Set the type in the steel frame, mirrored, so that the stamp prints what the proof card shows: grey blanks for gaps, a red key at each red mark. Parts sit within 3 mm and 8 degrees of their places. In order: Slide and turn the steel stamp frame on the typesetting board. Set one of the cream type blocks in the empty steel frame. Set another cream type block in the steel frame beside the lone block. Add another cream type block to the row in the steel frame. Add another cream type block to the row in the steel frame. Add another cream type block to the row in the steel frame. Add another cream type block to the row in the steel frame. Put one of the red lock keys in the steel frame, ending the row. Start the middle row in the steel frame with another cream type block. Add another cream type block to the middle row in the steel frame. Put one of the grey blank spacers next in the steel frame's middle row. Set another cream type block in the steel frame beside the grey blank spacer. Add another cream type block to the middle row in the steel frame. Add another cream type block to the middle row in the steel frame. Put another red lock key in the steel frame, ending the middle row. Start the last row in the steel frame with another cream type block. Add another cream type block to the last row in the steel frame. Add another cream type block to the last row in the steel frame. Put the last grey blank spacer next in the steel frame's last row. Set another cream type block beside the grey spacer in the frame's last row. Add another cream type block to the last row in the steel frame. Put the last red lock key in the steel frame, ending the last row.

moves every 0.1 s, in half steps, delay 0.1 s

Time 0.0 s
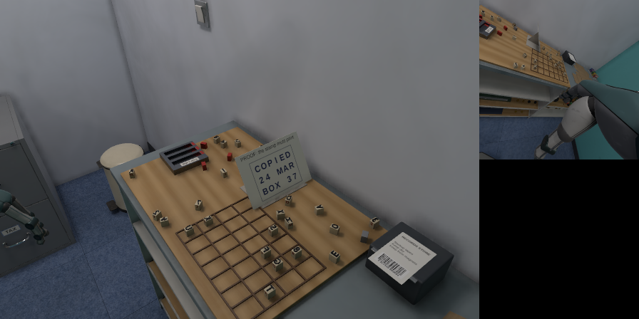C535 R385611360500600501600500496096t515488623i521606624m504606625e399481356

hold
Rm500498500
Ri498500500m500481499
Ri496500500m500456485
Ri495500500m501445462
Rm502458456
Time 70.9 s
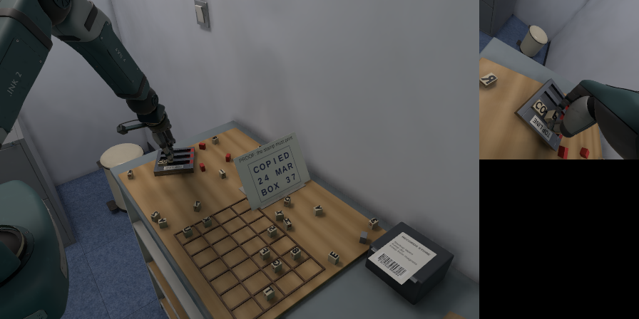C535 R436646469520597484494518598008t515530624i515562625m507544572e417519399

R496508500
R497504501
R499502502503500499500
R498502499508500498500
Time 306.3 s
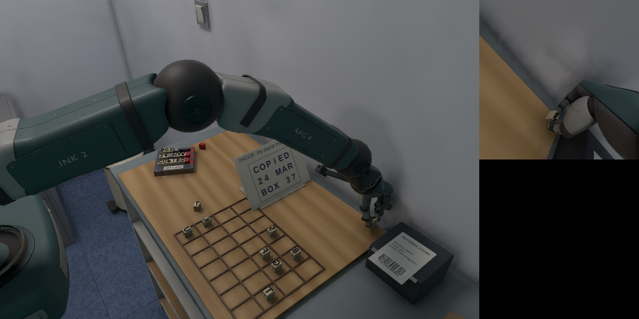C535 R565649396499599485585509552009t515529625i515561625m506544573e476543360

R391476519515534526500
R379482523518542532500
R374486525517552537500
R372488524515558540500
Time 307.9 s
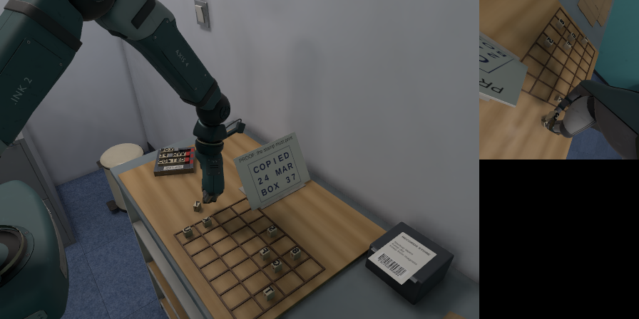C535 R462642420468589534506538408008t515529625i515562625m506544572e438516387

R424524580458532488500
R446528575470522488500
R469530556480514490500
R485530535487510494500
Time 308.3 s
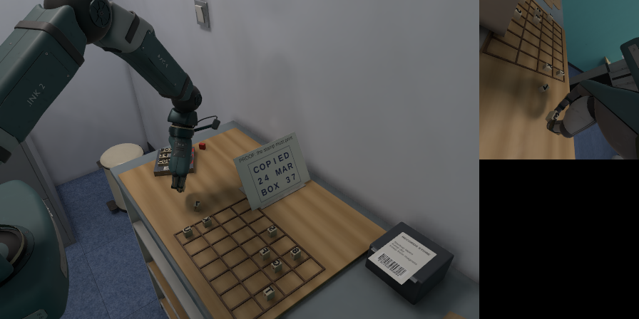C535 R447647436482597514488511401008t515529625i515561625m506544572e430531401

R497526517493506496500
R501520506
R503514499500500500500
R503508499501496503500
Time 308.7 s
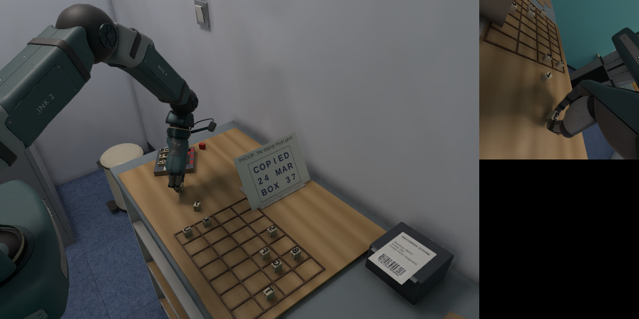C535 R446653439485598509484507402008t515529625i515562625m506544572e430537404

R503504499502490508500
R501502498503486511500
R501500498502490508500
R500500500
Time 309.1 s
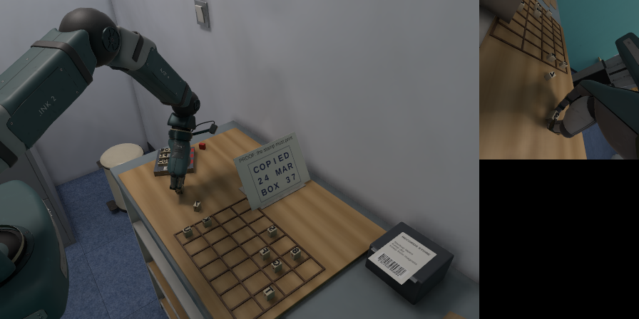C535 R446653439478597509491507401008t515529625i515561625m506544572e431538404

hold
hold
Rt500502500i500499500
Rt499500500i500499500
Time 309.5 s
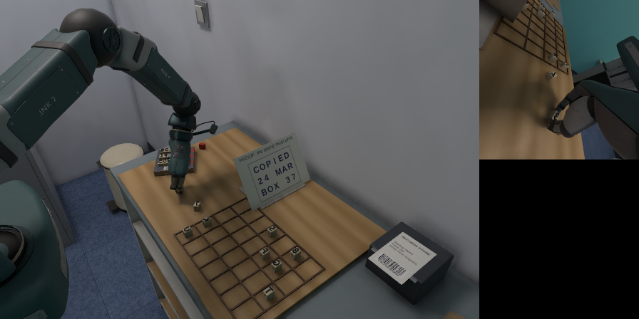C535 R446653439478597509491507401009t515529625i515562626m506544572e431538404

Rt500498500i500502500
Rt500495500i500504500
Ri500505500
Rt500498500i499505500
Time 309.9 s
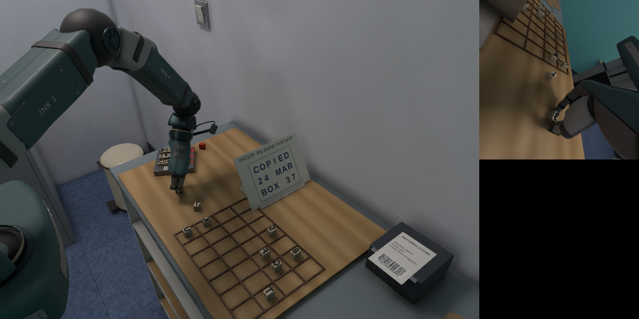C535 R446653439478597509491507401014t515525625i515565626m506544572e431538404

Rm500500501
Ri500502500
Rm500500502
Rm500500501
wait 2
R500484500501498503500
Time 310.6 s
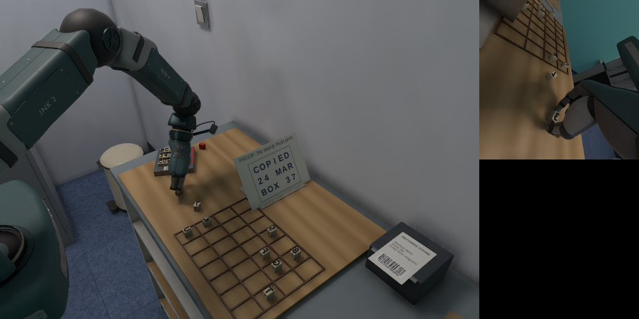C535 R446653439478597509491507401016t515525625i515568626m506544574e431538404

R501468498505492503500
R501462494520474513500
R504470490535452520500
R502480485547430523500
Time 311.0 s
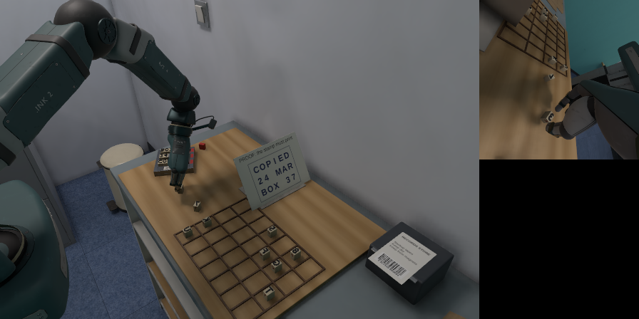C535 R446648439471594515503517401016t515525625i515568626m506544574e431528400

R500488481553416521500
R498492480552410516500
R498494485549404509500
R497496489547402501500
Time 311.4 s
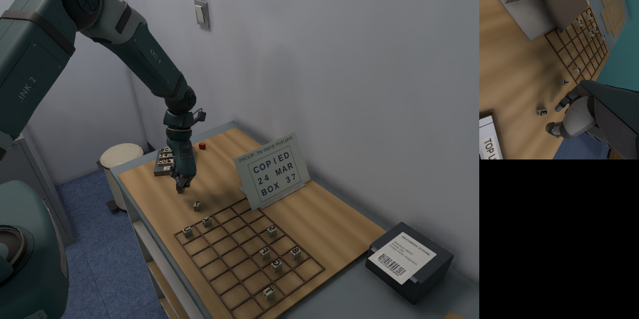C535 R445645435444580521556555439016t515525625i515568626m506544574e431516391

R497498493542402493500
R497498498538400488500
R496498502533398481500
R497496508529400476500
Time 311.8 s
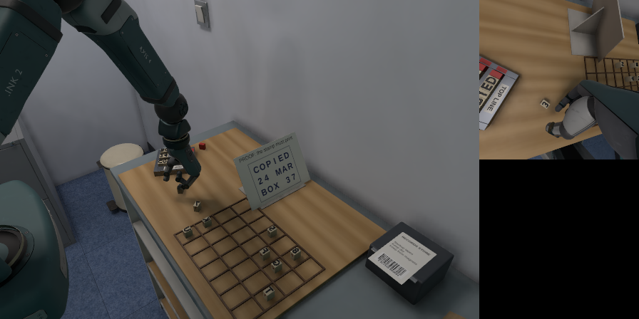C535 R445644434441580504580559498016t515525625i515568626m506544574e429510386

R496496510528400470500
R496498514524402465500
R495500516520404461500
R494500520518408457500
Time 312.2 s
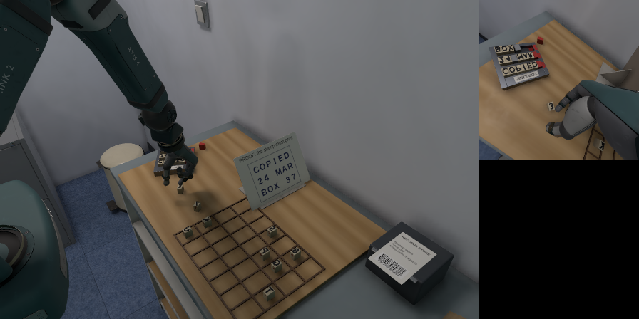C535 R445644435465592484568536563016t515525625i515568626m506544574e427508385

R496498521516416456500
R497502520513432461500
R497506512509446468500
R497510508506462475500
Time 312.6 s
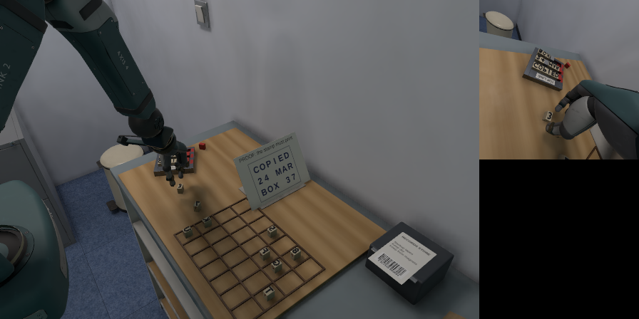C535 R446645439506599486527512596016t515525625i515568626m506544574e425508387

R496510502503476483500
R496508500503488492500
hold
R500500500500498500500
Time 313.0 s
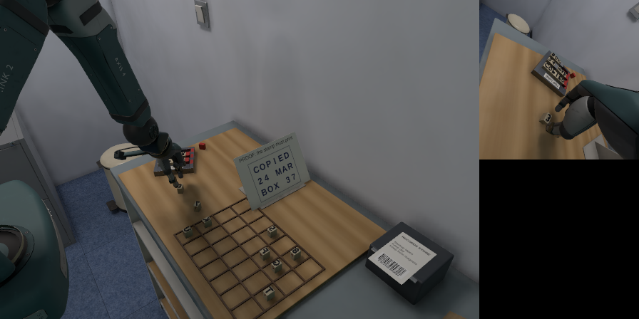C535 R446646440516598489516509598016t515525625i515568626m506544574e424509388

hold
R500500500500500500500
hold
hold
R502512501499496497500
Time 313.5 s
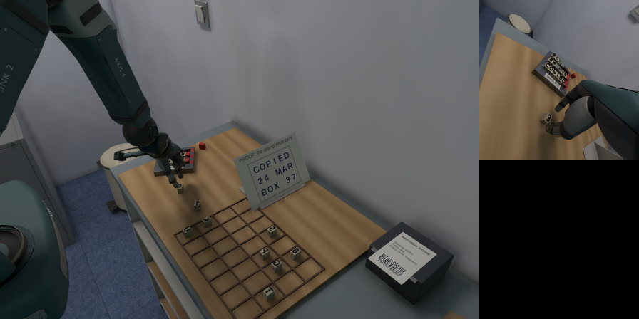C535 R446646440516598489516509598016t515525625i515568626m506544574e424509388

R503524499499490494500
R502530501499492494500
R500526500
R501516498
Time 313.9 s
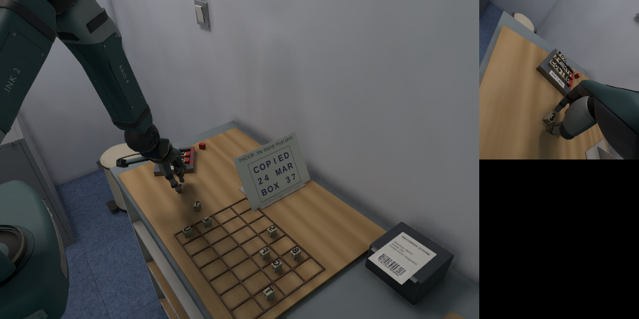C535 R446652440519598489511509599016t515525625i515568626m506544574e426513391

R501506498
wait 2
Rt500506500i500494500
hold
Rt500506500i500494500
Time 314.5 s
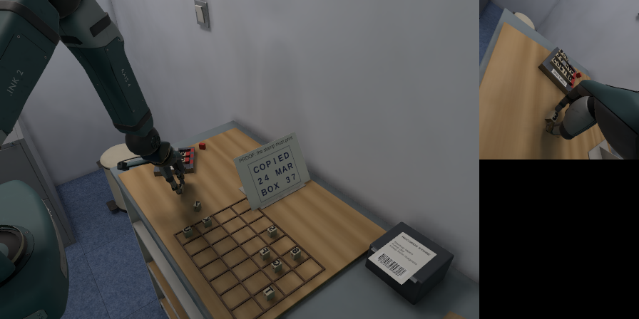C535 R447652440519598489511509599012t515528625i515566626m506544574e426514392

Rt500506500i500494500
Rt500502499i500497499
Ri500497499m500500499
Rm500500498
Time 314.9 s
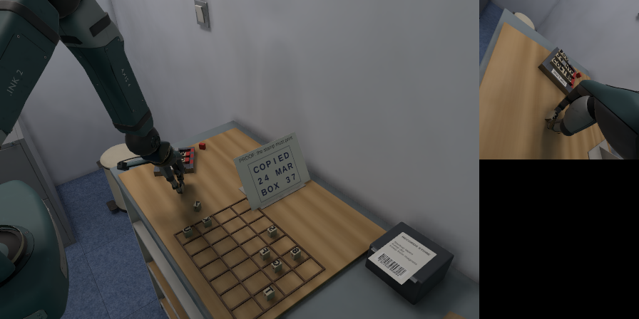C535 R446652440519598489511509599008t515530625i515562626m506544574e426514392

hold
hold
R499480502
R499460509
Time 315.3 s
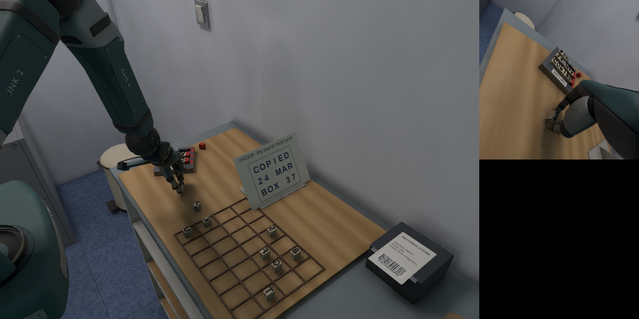C535 R446651440519598489511509599008t515530624i515562626m506544572e426513391

R498450544497494501500
R499454584493490500500
R497468618492488502500
R491484631492486502500
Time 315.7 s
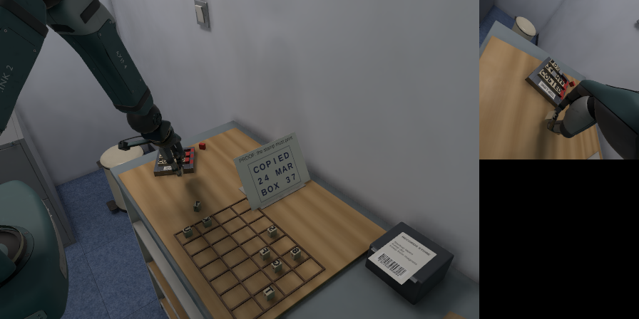C535 R446642458519597486504514599008t515530624i515562626m506544572e422511391

R486496628492486502500
R481502618492488502500
R480504596494490501500
R485504573498492499500
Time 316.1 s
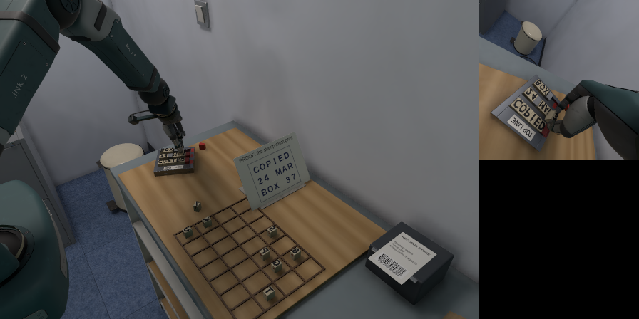C535 R443642479519596482496519598008t515530624i515562626m506544572e420523400

R490506546
R497506524
R501506510500500500500
hold
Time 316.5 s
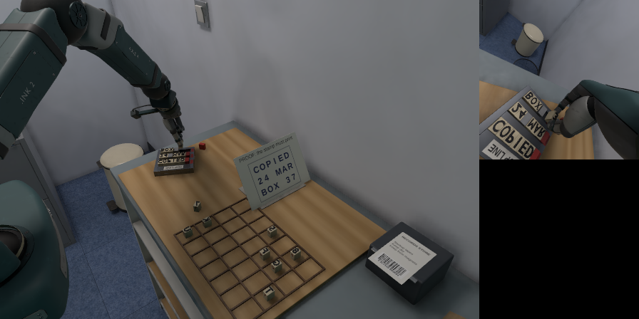C535 R442643486520596482494520598008t515530624i515562626m506544572e419528403

hold
R500500500
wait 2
R500508500497500501500
R499514502493502503500
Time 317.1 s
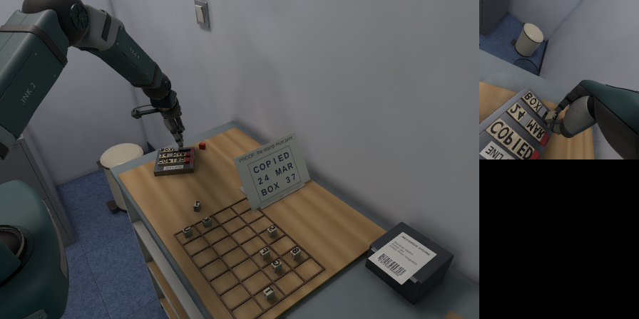C535 R442644486520596481494520598008t515530624i515562626m506544572e420529404

R498518503493502503500
R496514502493500503500
R496510500
R496506500
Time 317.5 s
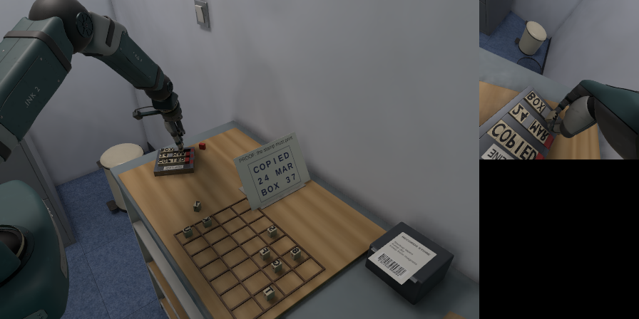C535 R442647486518596477495524597008t515530624i515562626m506544572e420532406

R496504502
R498504503
R498502499508500498500
R497504493518500495500
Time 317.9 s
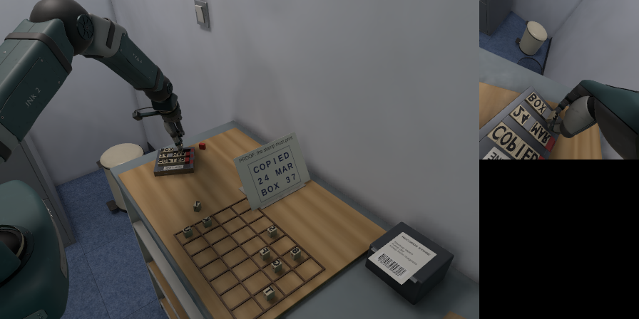C535 R441648486519596480495521598008t515530624i515562626m506544572e419532406

R496502491525500494500
R496502491526500493500
hold
R499500497506500499500
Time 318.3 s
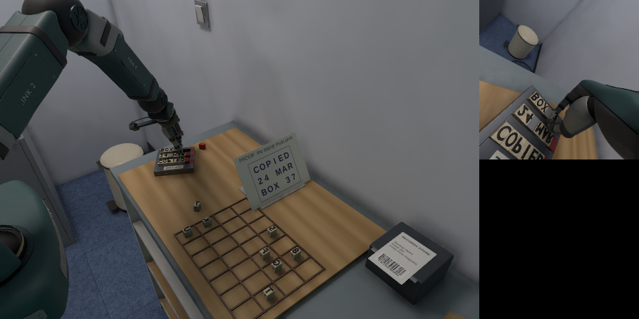C535 R441649485522597494495508600008t515530624i515562626m506544572e419528404

hold
hold
Rt500502500m500500499
Rt500501500i500499500
Rt500499500i500501500m500500501
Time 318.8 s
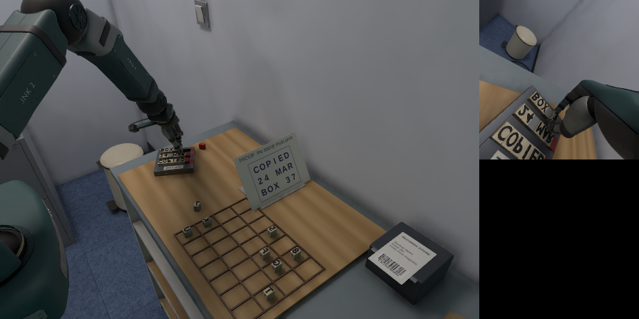C535 R441649485522597494495507600008t515530624i515562626m506544572e419528404

Rt500496500i500503500m500500501
Rt500495500i500504500
hold
Rt500495500
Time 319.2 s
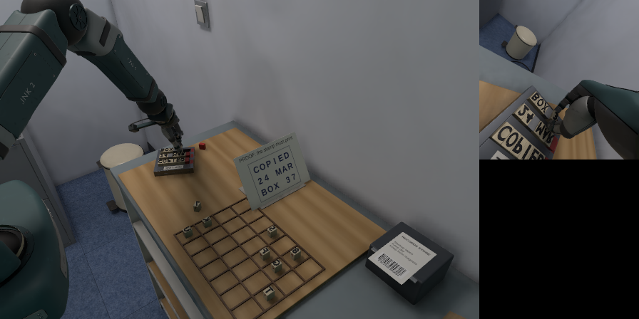C535 R441649486522597494495507600011t515529624i515565626m506544573e419528404

hold
Rt500494501
Rt500493501
hold
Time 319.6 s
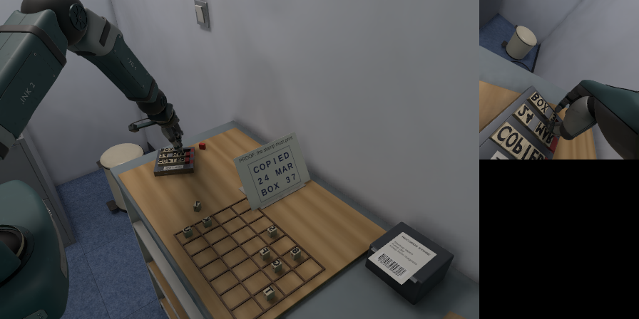C535 R441649486522597494495507600012t515528624i515566626m506544573e419528404

Rt501493501
Rt501492501
hold
Rt500491502
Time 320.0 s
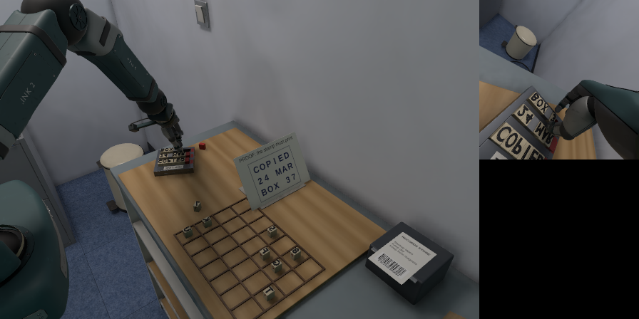C535 R441648486522597494495507600013t515527624i515566626m506544573e419528404

hold
R500500496t501489502i500503500
R501488494499504502500t501488501m500500501
R506476490497512508500
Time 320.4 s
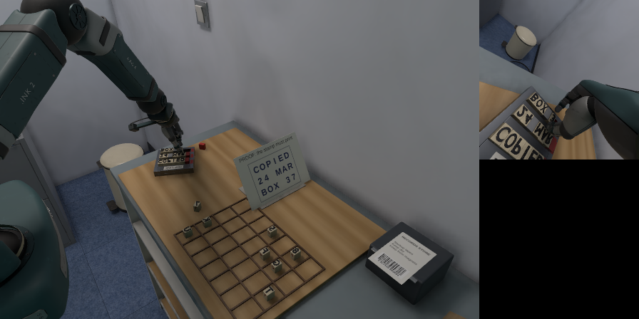C535 R441647486522597494496507600016t515526624i515568626m506544573e419527403

R518474476496530518500t500488501
R532476461491550530500t500501500i500500499
R542484448487570539500t500507499
R546486442485584543500t500509499
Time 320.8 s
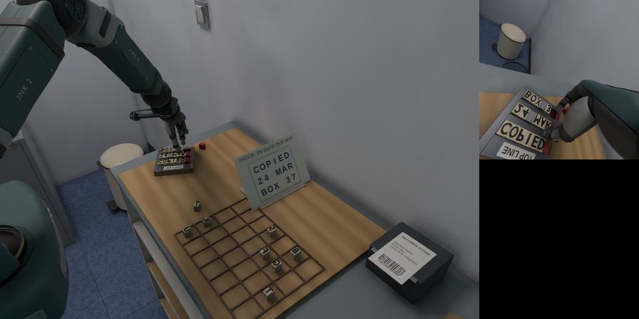C535 R445643478499599485527515595022t516519625i516569625m506544574e422523400

R545492439484592544500
R541494438483596542500
R538498439481598538500
R534500439480598535500
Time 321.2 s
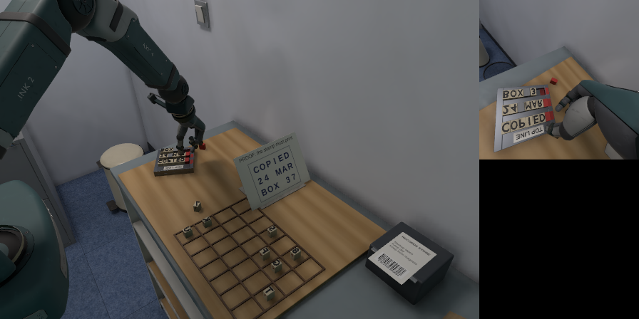C535 R452641465459591488572540556017t516524624i516569625m506544574e429520395

R531500439479600529500
R527500439477600526500
R522500438475602522500
R518502438472602518500
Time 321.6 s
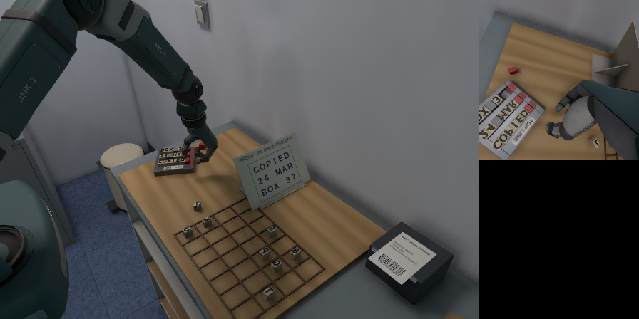C535 R456641454442581512580559490017t516524624i516569625m506544574e433519392

R515502439468602513500
R509502440466600509500
R507502440462600504500
R503502438460598501500
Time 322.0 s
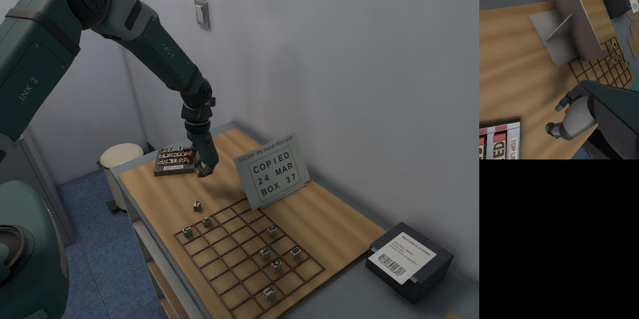C535 R460641441453582533544554428017t516524624i516569625m506544574e436518390

R500502439455596496500
R499504441454592490500
R499508445457580490500
R499508450461566487500
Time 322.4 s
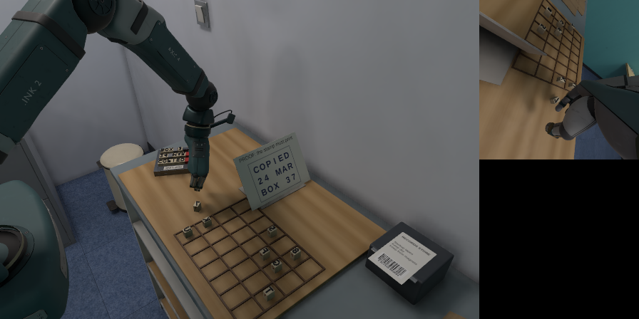C535 R461643428479594528489526404017t516524624i516569625m506544574e438521391

R496510457469552490500
R496512465475540491500
R495512478483524494500
R495512490490512496500
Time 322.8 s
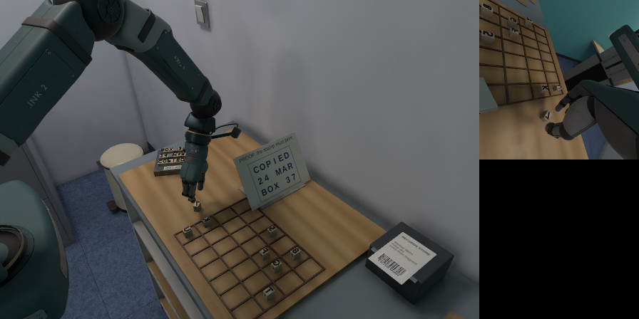C535 R461645420492599513461509408017t516524624i516569625m506544574e440524392

R495510497
hold
hold
R500500500
hold
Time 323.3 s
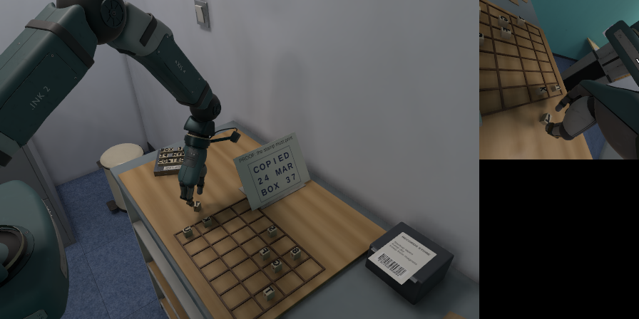C535 R460646420493599512460509409017t516524624i516569625m506544574e440525392

hold
R500514500
R500526500
R500530500
R500524500
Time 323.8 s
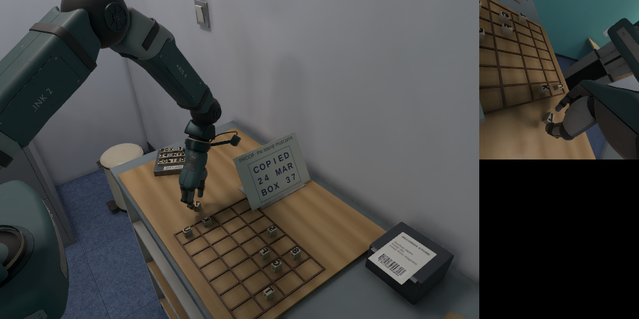C535 R460651420493599512460508409017t516524624i516569625m506544574e441527394

R500514500
R500506500
hold
hold
Rt500504500i500497500
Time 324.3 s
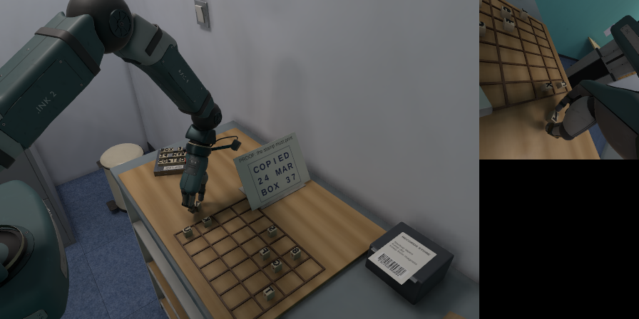C535 R460652420493599512460509409017t516525624i516569625m506544574e441529394

hold
Ri500497500
Rt499504500i499496500
Rt499504500
Rt500504500i500496500
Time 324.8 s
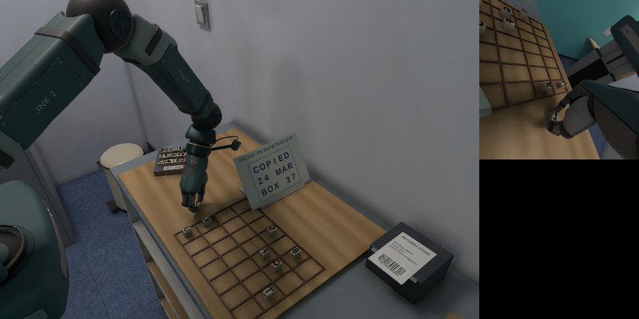C535 R460652420493599512460509409010t515529624i515565625m506544574e441529394

Rt500504500i500496500
Rt500501500i500499500
Rt500501499m500500499
hold
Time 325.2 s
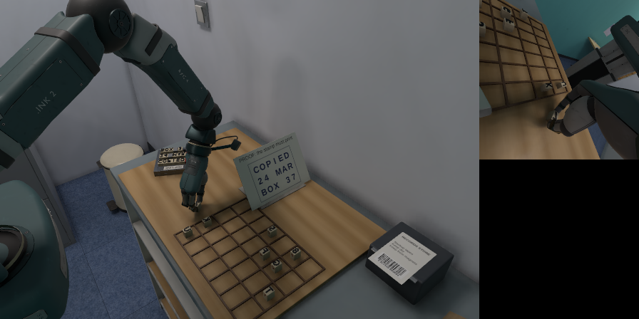C535 R460652420493599512460509409008t515530625i515564626m506544574e441529394

Rt500503499i500497499m500500498
hold
hold
R500484500503496502500
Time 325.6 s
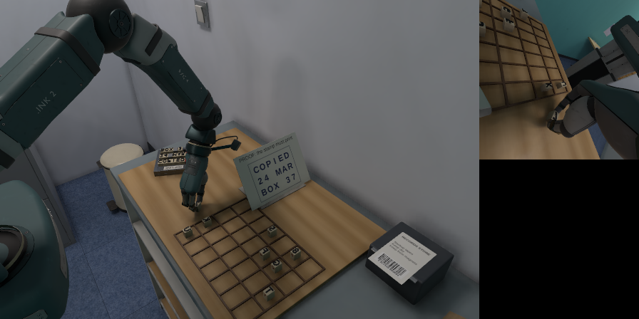C535 R460652420493599512460509409008t515531624i515563625m506544572e441529394

R502468501508490503500
R503460511519474507500
R505462527528454513500
R506470544537434516500
